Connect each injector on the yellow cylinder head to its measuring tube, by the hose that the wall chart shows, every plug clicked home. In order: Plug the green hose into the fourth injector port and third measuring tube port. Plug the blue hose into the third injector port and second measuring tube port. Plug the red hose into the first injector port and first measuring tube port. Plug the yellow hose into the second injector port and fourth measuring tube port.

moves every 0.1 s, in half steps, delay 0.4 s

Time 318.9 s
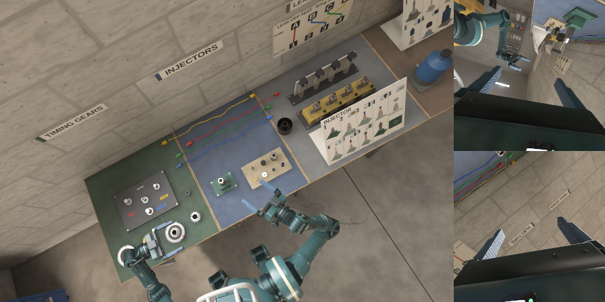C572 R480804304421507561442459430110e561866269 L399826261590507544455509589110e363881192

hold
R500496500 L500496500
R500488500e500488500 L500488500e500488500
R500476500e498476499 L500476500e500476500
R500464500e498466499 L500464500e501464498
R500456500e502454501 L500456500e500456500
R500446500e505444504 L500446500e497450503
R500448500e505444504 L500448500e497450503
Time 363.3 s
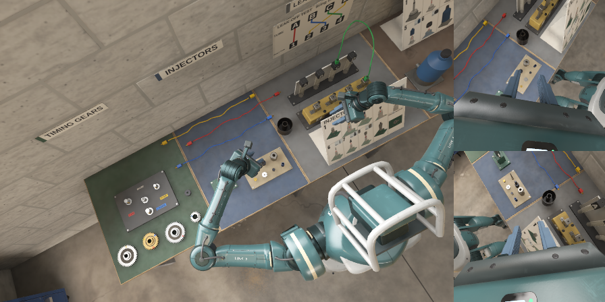C572 R562795373448585495491500600036e661766360 L486795334537583542575500434035e438765242

B511539500
B511539500
B511540499
B511539499
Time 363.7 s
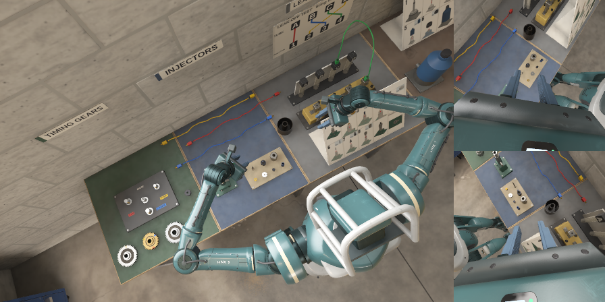C572 R549795371448585495491500600036e646766357 L473795332537583542575500434035e424765239

B511538500
B510536500
B509535500
B509532500
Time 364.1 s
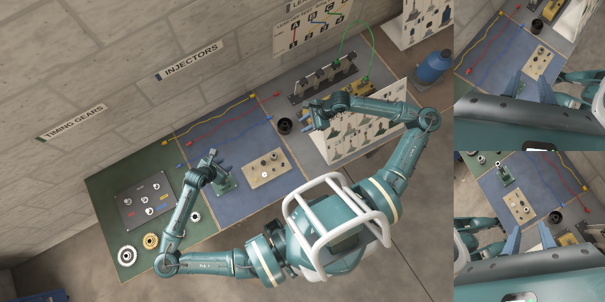C572 R531795367448585495491500600036e629766353 L454795328537583542575500434035e407765236

B508529500
B507525500
B506522500
B505518500
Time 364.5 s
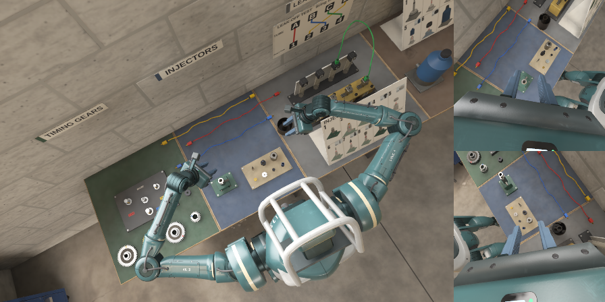C572 R515795364448585495491500600036e614766350 L439795325537583542575500434035e391765233

B504514500
B503509500
B502505500
hold
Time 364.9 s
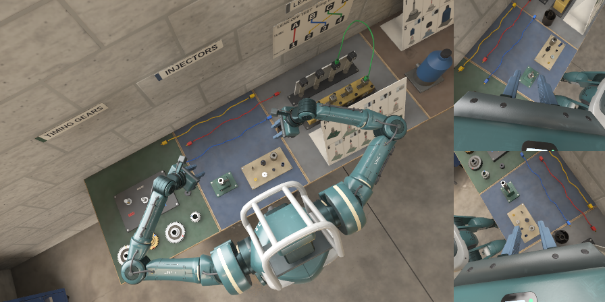C572 R504795362448585495491500600036e602766348 L427795323537583542575500434035e380765231

hold
hold
R501512507504496488500 L495512504493504510500
R501524516509490478500 L489526508485510519500
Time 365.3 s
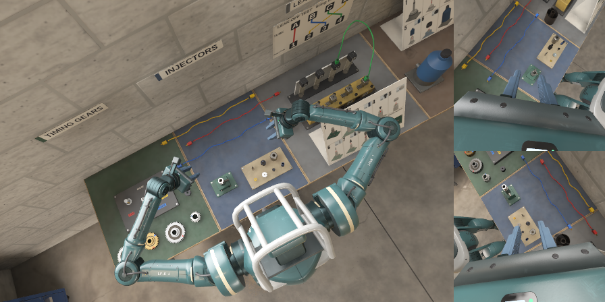C572 R499795361448585495491500600036e598766347 L423795322537583542575500434035e375765230

R501536525515486467500 L484538510478514529500
R504542531518482460500 L481544510474518534500
R508546531519482454500 L478548509472518537500
R514548530519480454500 L475550505473520540500
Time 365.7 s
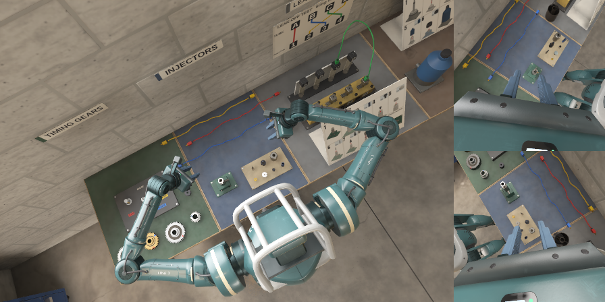C572 R500797362453588496489499599036e597766348 L422797323534586539574501433035e375765231

R515548528520480456500 L471548503474520541500e517482563
R517546529523478456500 L472548501473520543500e518488561
R518546530525478457500 L470550500474520541500e521494560
R517548532524478458500 L470552500474522541500
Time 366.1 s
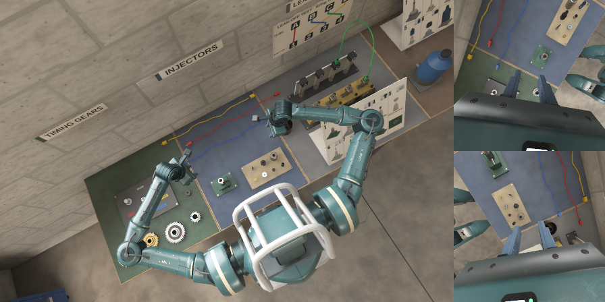C572 R501806368481598502475493597036e585764354 L418806325515597519564505423035e377763245

R516550531523478460500e452500509 L470552502478522543500
R516550531523476460500e446502508 L469552504480522544500
R513552532526476459500e444508507 L468556506480522544500
R508554531526476459500 L469556508480522544500
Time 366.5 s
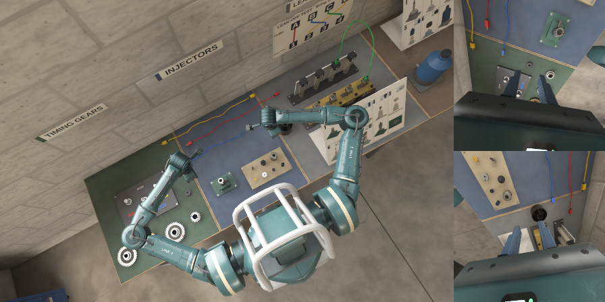C572 R505817374512598517457489590036e573763357 L412817325486599501549507413035e381761258

R504554531527476462500 L472556510482522543500
R502552530528476463500 L474554516484522544500
R498556530530476464500 L476558521485522542500
R490560533529476466500 L475566530486522540500
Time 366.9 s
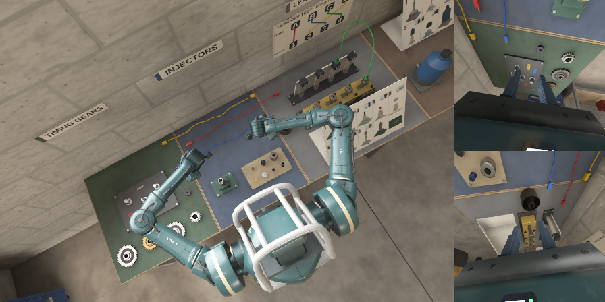C572 R508828380535586537440491579036e563764359 L405828326455589491532507405035e386762269

R477574544524480472500 L472576542489518535500
R469588556517484480500 L471584552492514528500
R465594563511490488500 L467588559496510516500e557564543
R463590562505494494500e439566470 L469586560498506508500e557564534
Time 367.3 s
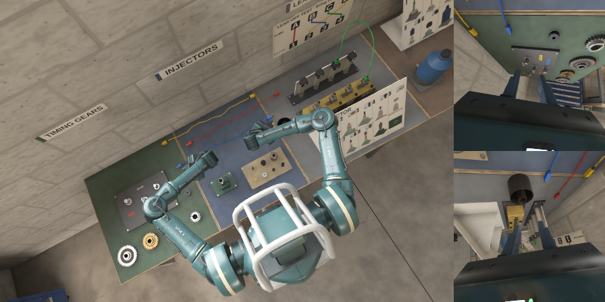C572 R508839387548565559425496566036e550770360 L400840330429570491515503401035e394767281

R470572550e451554472 L473570551
R479552536e465540477 L481552537
R490530520 L487528520
L495510509
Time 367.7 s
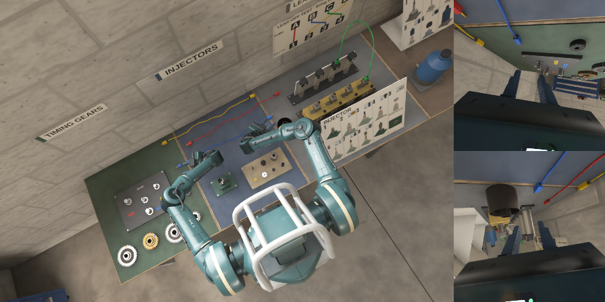C572 R503857399551550570419500558036e535782356 L394858341417556495506500400035e406780291

hold
R500500500
hold
hold
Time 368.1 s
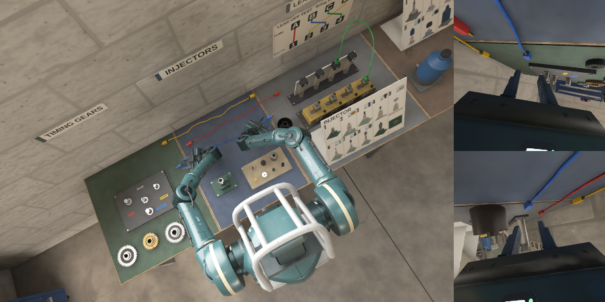C572 R499866405550549571418500558036e527791351 L391867348417556495505499400035e414789295

R508516515e506518497 L481514502502500501497
R514532530e509536491 L461530505e502534488
R520544535 L454542506
R516544533 L457544505
R511542522499500502500 L473540504
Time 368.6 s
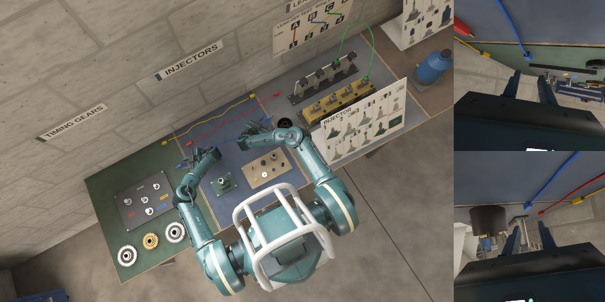C572 R499867406550550571418500558036e527791351 L391867348417556496505500400035e414790295

R504534509 L490532502
R499522502 L499522502
R498512499 L500512500
hold
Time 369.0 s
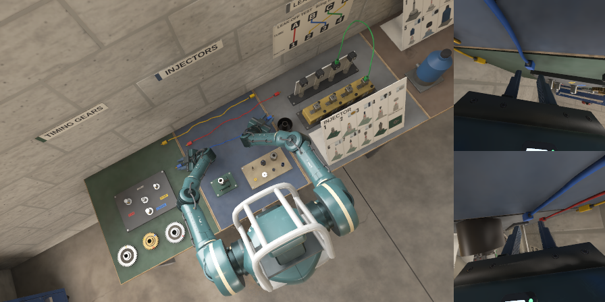C572 R503875413550550571418500558036e527799349 L382876349417556496505500400032e416797293

hold
R500500500500500500464 L500500500500500500467
hold
hold
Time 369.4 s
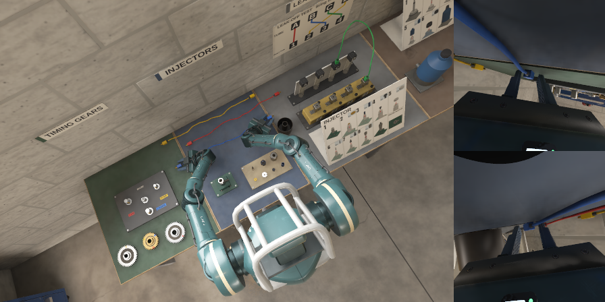C572 R504880413550550571418500558036e526803346 L381880349417556496505500400032e419802293

hold
hold
R502500501
hold
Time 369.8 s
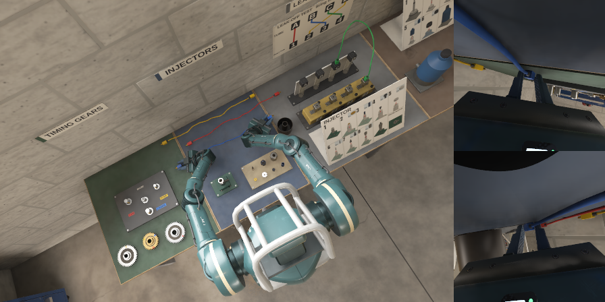C572 R504880413550550571418500558018e525803346 L381880349417556496505500400019e419802293

hold
R498472495 L506472501
R495440488 L513440500501500498500
R493408478496504507500 L522412496505496491500
R497398467491508518500 L532400487507492481500
R501396460483514529500e569408545 L536398478513486471500e425408466
